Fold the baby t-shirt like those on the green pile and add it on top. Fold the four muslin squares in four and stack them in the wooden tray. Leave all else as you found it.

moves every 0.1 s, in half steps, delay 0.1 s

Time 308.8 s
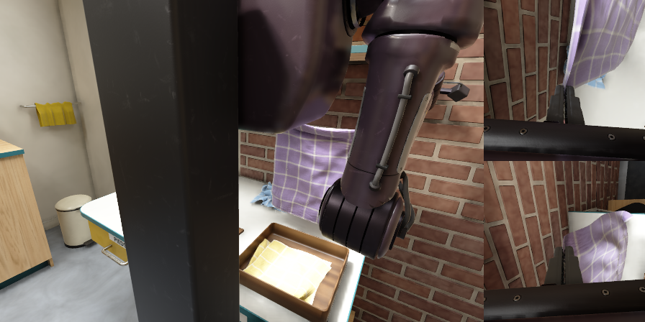C519 R606534409536576553457565437002e546547319 L533534458537576553457564437002e476546381

hold
hold
hold
R509494498
R511494498502498500500
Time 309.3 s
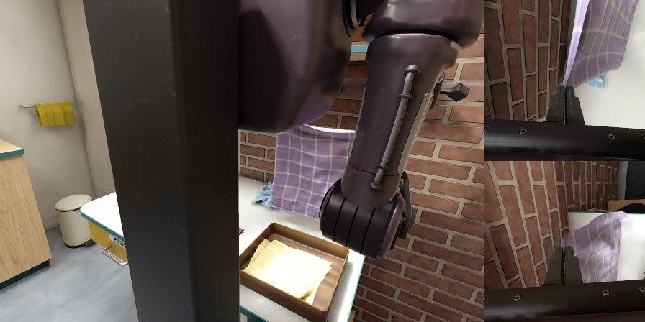C519 R606534409537576553457565437002e546546319 L533534458537576553457564437002e476546382

hold
hold
hold
hold
hold
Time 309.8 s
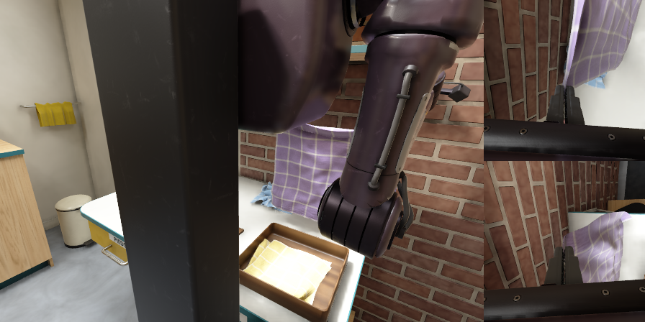C519 R606534409536576553457565437002e545546319 L533534458537576553457564437002e476546382

Le514496475
L511500496e503498478
Le494500480
Le493500478
L510500494
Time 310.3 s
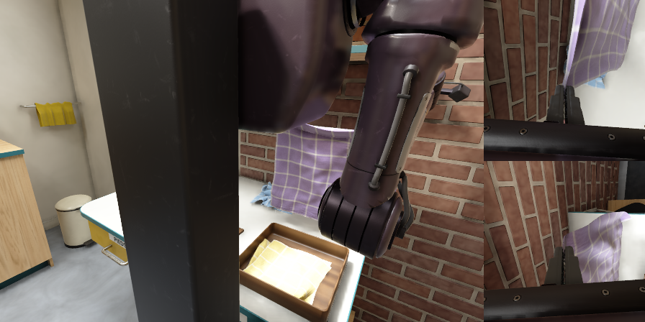C519 R606534409536576553457565437002e545546319 L533534458537577553457564437002e472547384

hold
hold
hold
B500502500
B500506500
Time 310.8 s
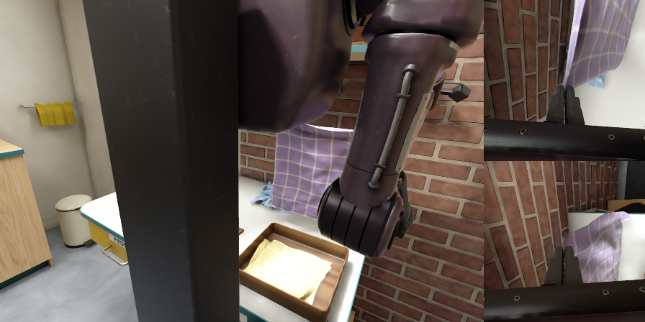C519 R606534409536576553457565437002e545546319 L533534458537577553457564437002e470547385

B499511500
B499516500
B498521500
R504492499502500500500 B498526499
B498530499
